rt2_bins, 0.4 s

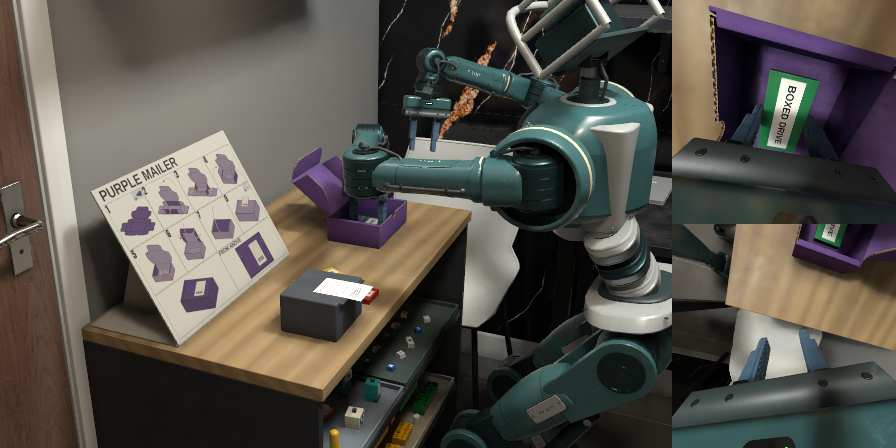R 474 -248 927, -1 19 -98, 82 56 10, 42. L 496 -3 796, 0 0 -100, 99 10 0, 55. Base. Camera -313 1514 1489, 47 -80 -37, -86 -51 -1

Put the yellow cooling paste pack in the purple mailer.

0 128 128 128 128 128 128 159 128 128 128 128 128 128 97 128 128 128
